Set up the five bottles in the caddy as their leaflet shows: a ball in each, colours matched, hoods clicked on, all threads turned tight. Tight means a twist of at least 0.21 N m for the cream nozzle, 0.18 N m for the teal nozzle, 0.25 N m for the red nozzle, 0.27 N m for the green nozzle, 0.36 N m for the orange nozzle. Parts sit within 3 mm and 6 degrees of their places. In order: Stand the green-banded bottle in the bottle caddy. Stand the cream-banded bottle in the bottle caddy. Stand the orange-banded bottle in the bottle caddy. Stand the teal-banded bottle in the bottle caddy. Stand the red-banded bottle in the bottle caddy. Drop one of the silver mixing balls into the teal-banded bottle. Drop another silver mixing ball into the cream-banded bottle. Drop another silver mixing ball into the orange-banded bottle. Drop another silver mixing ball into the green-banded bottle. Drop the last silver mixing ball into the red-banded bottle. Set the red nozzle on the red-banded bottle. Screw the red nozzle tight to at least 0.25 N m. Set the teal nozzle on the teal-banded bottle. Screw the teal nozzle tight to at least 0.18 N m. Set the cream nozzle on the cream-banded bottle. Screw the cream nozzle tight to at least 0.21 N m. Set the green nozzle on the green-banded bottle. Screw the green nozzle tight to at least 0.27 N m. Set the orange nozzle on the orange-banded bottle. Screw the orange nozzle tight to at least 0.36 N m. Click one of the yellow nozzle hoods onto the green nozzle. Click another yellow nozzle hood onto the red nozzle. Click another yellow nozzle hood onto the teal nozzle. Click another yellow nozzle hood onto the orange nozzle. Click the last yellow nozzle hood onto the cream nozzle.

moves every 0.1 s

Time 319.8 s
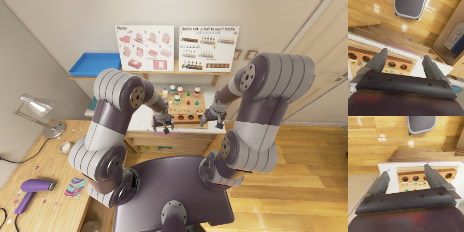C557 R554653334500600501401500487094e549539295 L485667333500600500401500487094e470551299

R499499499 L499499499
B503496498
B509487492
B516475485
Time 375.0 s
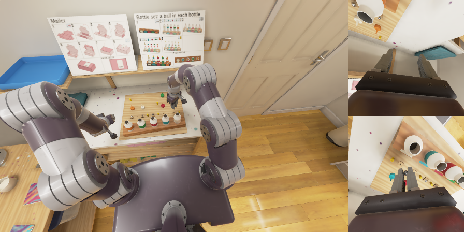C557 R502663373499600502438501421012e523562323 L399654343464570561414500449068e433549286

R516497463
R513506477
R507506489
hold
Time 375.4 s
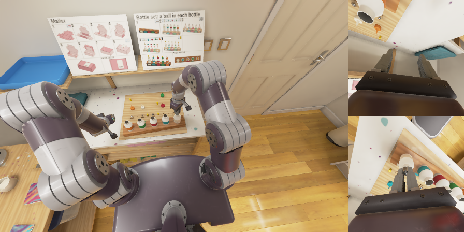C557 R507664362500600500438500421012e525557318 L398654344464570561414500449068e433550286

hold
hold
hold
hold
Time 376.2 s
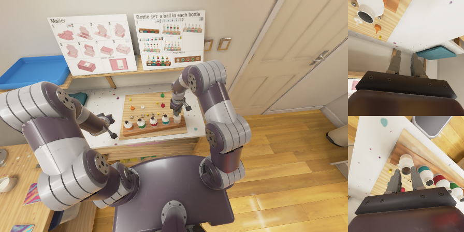C557 R507664362500600500438500422028e525557318 L399654344464570561414500449028e433549286

hold
R502498499 L501499499
R511494497500502500500 L504499503498501499500
R523490494500506500500 L508502510496503497500
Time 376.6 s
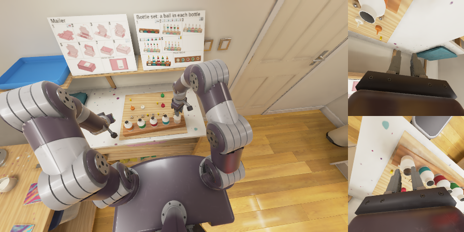C557 R510662361500600500436500423028e526556317 L400655345465572560413500450028e434549286

R540487489500513500500 L514514518491506495500
R554486485500521500500 L520528525486508493500
R561487484500532499500 L523539528480508491500
R563487484499541499500 L524544529476509489500
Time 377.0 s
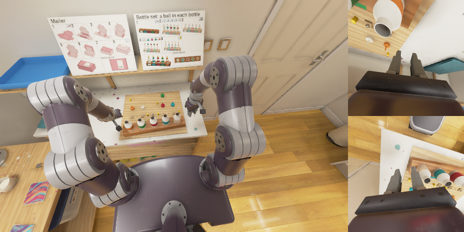C557 R533657356499600501412500453028e538549311 L407668357481588543408499460028e432555298

R563487483499545499500 L523544529474509489500
R563487482499546499500 L522543530474508490500
R560486482499540499500 L519537531478506492500
R557486483499533498500 L513532531482505493500
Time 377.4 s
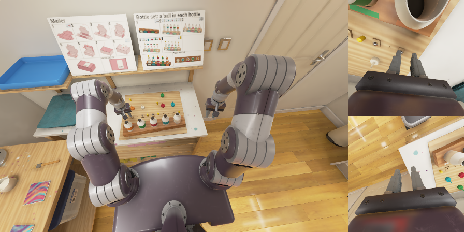C557 R560651348499600501401499514028e550544303 L415686370497600509405500470028e431574318

R543490487499522498500 L507525521488503496500
R528493491499512499500 L503518510494502498500
R514496494499505499500 L500509503
hold
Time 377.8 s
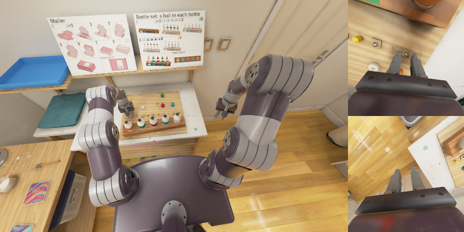C557 R570649345499600500405499531028e556543300 L417693374500600500404500473028e431588326

hold
L500499500500500500500
hold
hold
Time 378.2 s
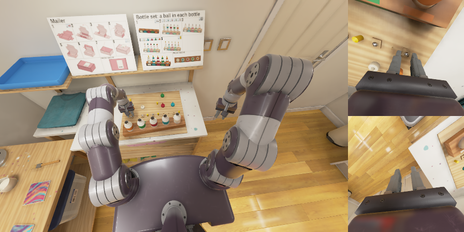C557 R570649345500600499405500531028e555543300 L417693375500600500404500473028e431588326

hold
hold
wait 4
R499499499 L500504499
L500509498
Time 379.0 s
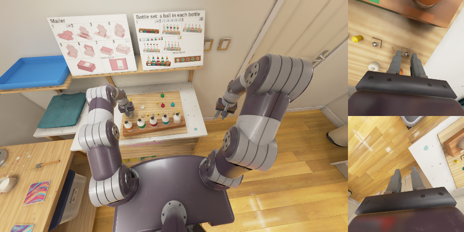C557 R570649345500600499405500531028e555543300 L417694375500600500404500473028e431589326

L500510499
L500508499
L500504499
hold
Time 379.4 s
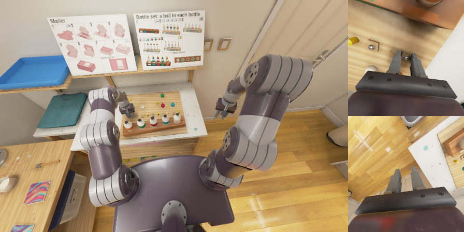C557 R570649345500600499405500531028e555543300 L417697375500600500404500473028e431591327

hold
L500499499500500500481
hold
hold
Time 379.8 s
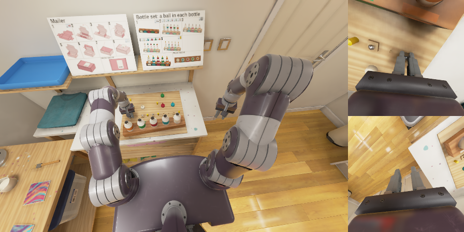C557 R570649345500600499405500531028e555543300 L417697375500600500404500473012e430591327

hold
L500497499
L500489499
L500478499
L501463497
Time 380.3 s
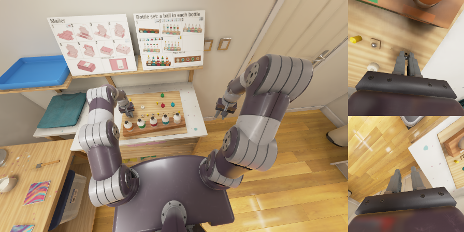C557 R570649345500600499405500531028e555543300 L417693375500600500404500473012e431588326

L502451493
L504445487
L506446480
L510458468
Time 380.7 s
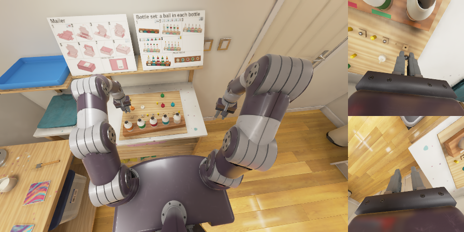C557 R570649345500600499405500531028e555543300 L418671370500600501404500473012e433569318

L513473457
L512485450499499499500
L510494450
L505503463499499500500
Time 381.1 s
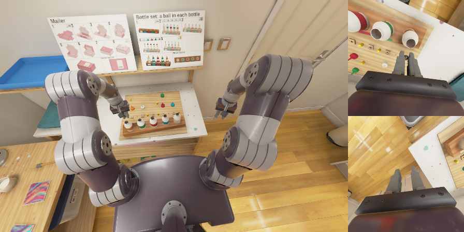C557 R570649346500600499405500531028e555543300 L423663350500600501404500472012e436555305

L501508479499499500500
L500506491499499500500
hold
hold
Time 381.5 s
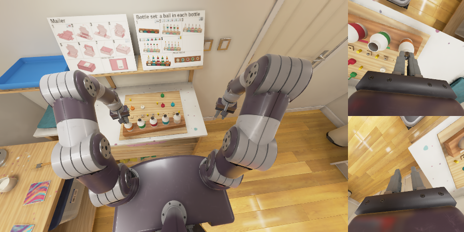C557 R570649346500600499405500531028e555543300 L424666345500600500404500471012e437554303

hold
hold
hold
hold
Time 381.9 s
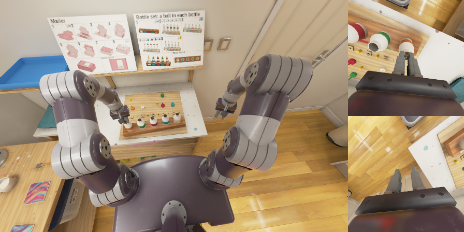C557 R570649346500600499405500531028e555543300 L424666345500600500404500471012e437554303

L500500499500500500516
hold
L500499499
hold
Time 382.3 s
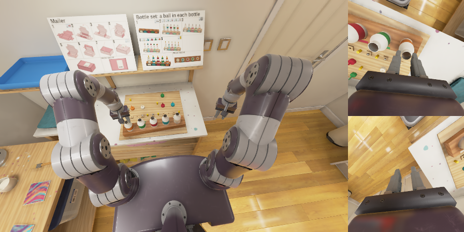C557 R570649346500600499405500531028e555543300 L424666345500600500404500471028e437554303

L500498500
L505495504
L511491512
L517494526
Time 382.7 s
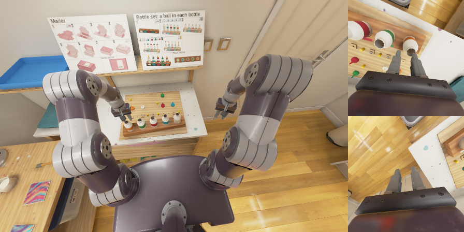C557 R570649346500600500405500531028e555543300 L427663349500600500404500471028e438554304

L522500539500499499500
L521506548500495499500
L518513549501492500500
L514528541501491500500
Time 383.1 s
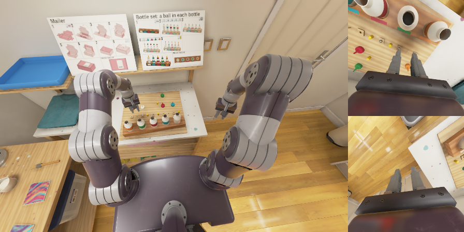C557 R570649346500600499405500531028e555543300 L435668369500600499407499463028e442564315

R500499498 L510541530501491499500
L505548518501494499500
L502547509502497500500
L501536503
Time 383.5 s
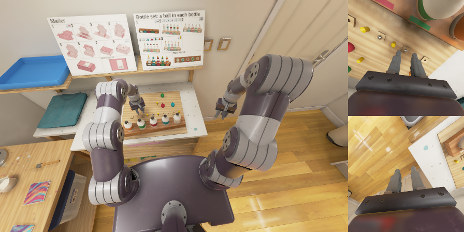C557 R570649345500600500405500531028e555543300 L438688377500600499410500456028e443582326

L500523500
L500510499
L500503499
hold
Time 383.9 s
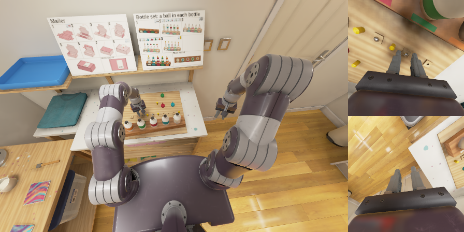C557 R570649345500600499405500531028e555543300 L438692377500600500410500456028e443586328

hold
hold
L499505500
L499512501
L499513501
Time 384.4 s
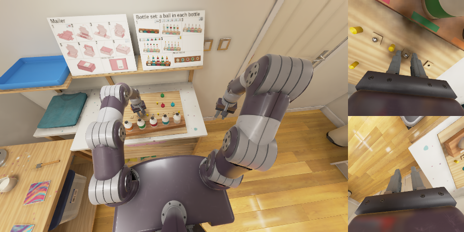C557 R570649345500600499405500531028e555543300 L437695377500600500410500456028e443589328

L500510500
L500505499
hold
hold
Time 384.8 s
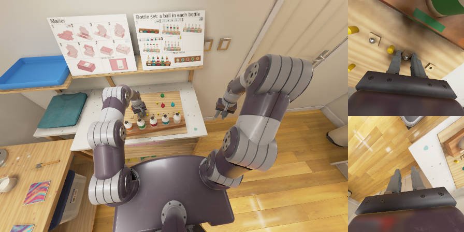C557 R570649345500600499405500531028e555543300 L437698378500600500410500456028e443591329

hold
L500500499500500500481
hold
hold
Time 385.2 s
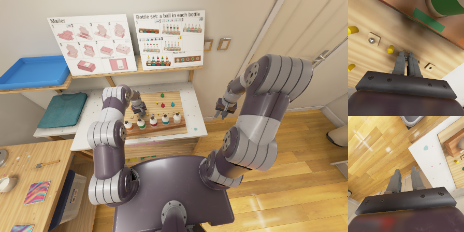C557 R570649345500600499405500531028e555543300 L437698378500600500410500456012e443591329

L500500499
L500498499500500500496
L500490499
L500478499
L501462497
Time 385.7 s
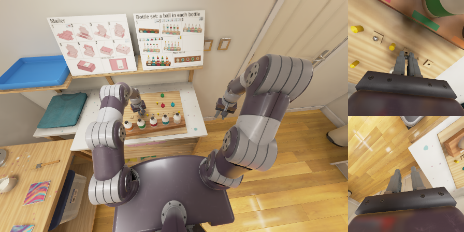C557 R570649345500600499405500531028e555543300 L438691377500600500410500456012e443587328

L502450494
L503444489
L506447482499501500500
L510460470499502500500
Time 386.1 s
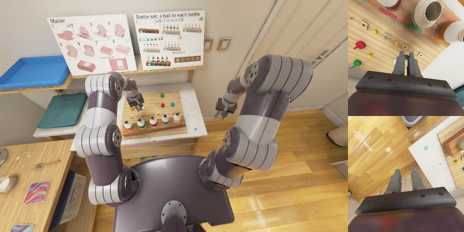C557 R570649345500600499405500531028e555543300 L440669372500600501410500457012e445569320

L513475459499503499500
L513487453499503499500
L510495452
L504501464
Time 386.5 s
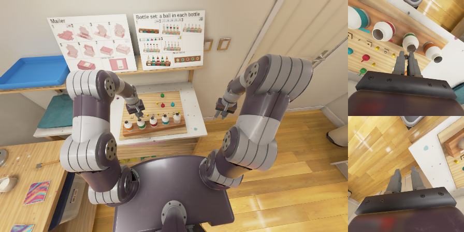C557 R570649346500600499405500531028e555543300 L445665353500600501408501460012e447556307

L499504479
L497503491
hold
hold
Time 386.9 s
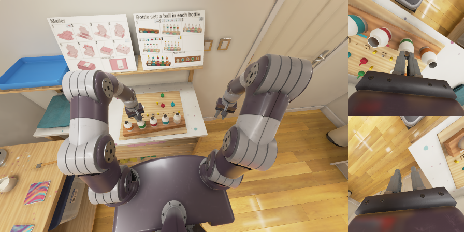C557 R570649346500600499405500531028e555543300 L444666349500600500409500460012e447555305

hold
hold
L500498498
L500498497
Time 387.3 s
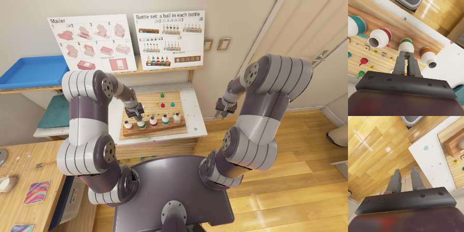C557 R570649346500600499405500531028e555543300 L444665349500600500409500460012e447555305

hold
hold
L499499499
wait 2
L500499499
L500499499500500501516
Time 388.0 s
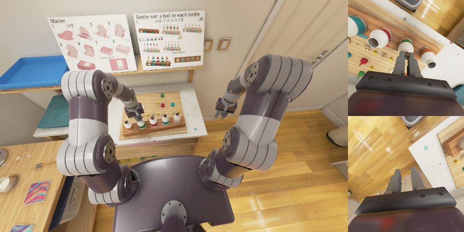C557 R570649346500600499405500531028e555543300 L444665349500600500409500460012e447554305

hold
hold
hold
L502497502
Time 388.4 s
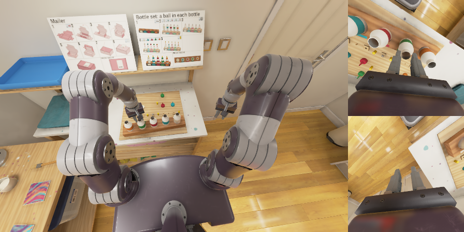C557 R570649346500600499405500531028e555543300 L444665349499600500409499460028e448554305

L506492507
L512492519500499500500
L519497535500497500500
L522503545500496499500
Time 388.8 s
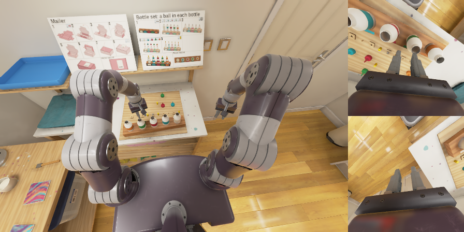C557 R570649346500600500405500531028e555543301 L449663358499600500409499458028e450557309

L521509549501496499500
L517521543501497500500
L513536532501499500500
L508546521
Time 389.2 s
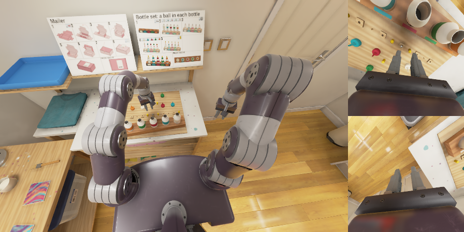C557 R570649345500600500405500531028e555543300 L457673376499600498411499454028e455573322

L504549512502501499500
L502542505
L500529501
L499516499
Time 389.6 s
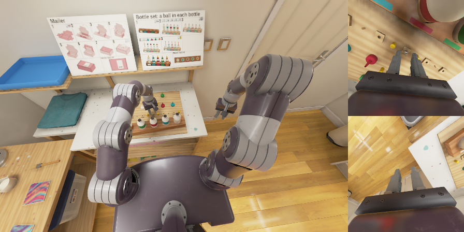C557 R570649345500600499405500531028e555543300 L458691380500600499411499455028e456587328

hold
hold
hold
hold
hold
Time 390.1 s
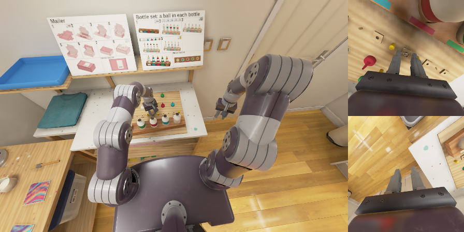C557 R570649345500600499405500531028e555543300 L458692380500600500411500455028e455588328

L500505499
L500510499500501500500
L500511499
L500508499
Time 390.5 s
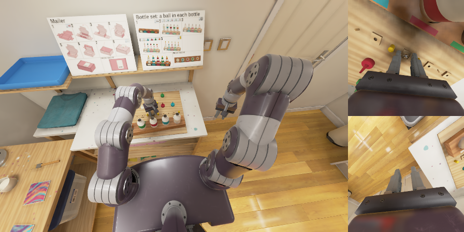C557 R570649345500600499405500531028e555543300 L458696380500600500410500455028e456591329

L500504499
hold
hold
hold
hold
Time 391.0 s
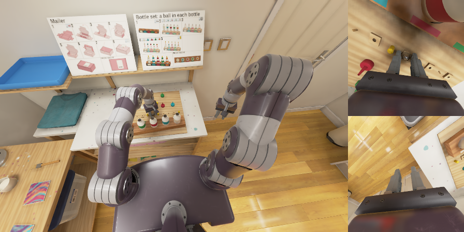C557 R570649345500600499405500531028e555543300 L459697380500600500410500455028e456592330

L499499499500500500481
hold
hold
hold
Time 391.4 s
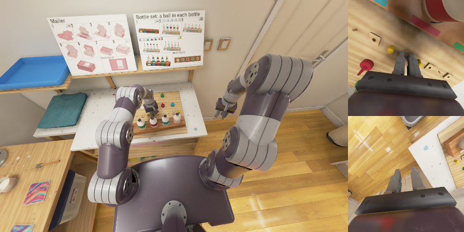C557 R570649345500600499405500531028e555543300 L458697380500600500410500455012e456592330

L500494499
L500485499500499500496
L500471497
L500457495500499500500
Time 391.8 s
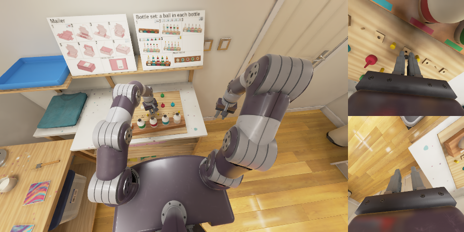C557 R570649345500600499405500531028e555543300 L459688379500600500411500455012e456586328

L502449492500498500500
L504446486499498500500
L506452477
L510463465
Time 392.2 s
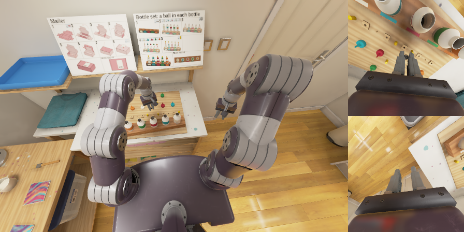C557 R570649345500600499405500531028e555543300 L461667372500600501412500453012e456568319

L512477456499502500500
L511488452
Re500501501 L507498460499502500500e504481483
L502506475
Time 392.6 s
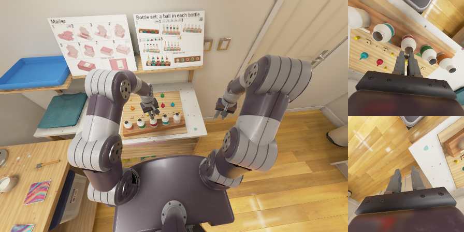C557 R570650346500600499405500531028e555543301 L465664355499600501411500455012e458556308

L499508487499500500500
hold
L499500498
hold
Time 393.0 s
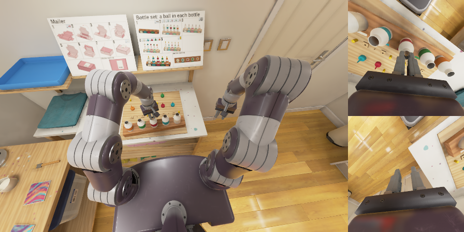C557 R570650346500600499405500531028e555543300 L465666353499600500411500455012e459556307

hold
hold
L500500499
hold
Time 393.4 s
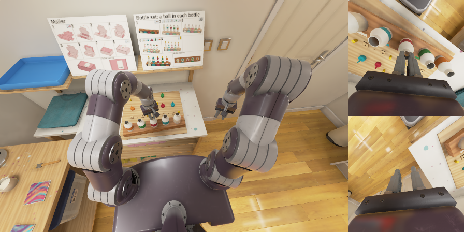C557 R570650346500600499405500531028e555543300 L465666353499600500411499455012e459556307

hold
R499499499501500500540 L499499499500500500533
hold
R500499498
